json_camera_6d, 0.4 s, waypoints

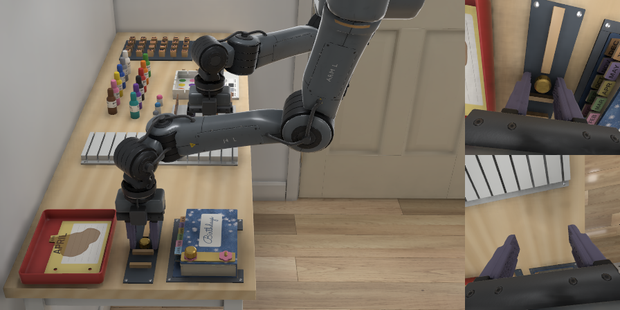R -53 -47 1472, -1 85 53, 100 1 0, 75. L -188 183 1305, 0 84 54, 100 1 0, 36. Base. Camera 872, 1 -84 -54
{"right": {"position": [-0.053, -0.047, 1.472], "rotation": [0.008, -0.531, 0.847, 1.000, 0.012, -0.002], "gripper": 0.075}, "left": {"position": [-0.188, 0.183, 1.305], "rotation": [0.005, -0.537, 0.844, 1.000, 0.006, -0.002], "gripper": 0.036}, "base": [0.000, 0.000, 0.000]}

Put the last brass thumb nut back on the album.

{"right": {"position": [-0.052, -0.047, 1.472], "rotation": [0.008, -0.531, 0.847, 1.000, 0.012, -0.002], "gripper": 0.075}, "left": {"position": [-0.188, 0.183, 1.305], "rotation": [0.005, -0.536, 0.844, 1.000, 0.006, -0.002], "gripper": 0.000}, "base": [0.000, 0.000, 0.000]}
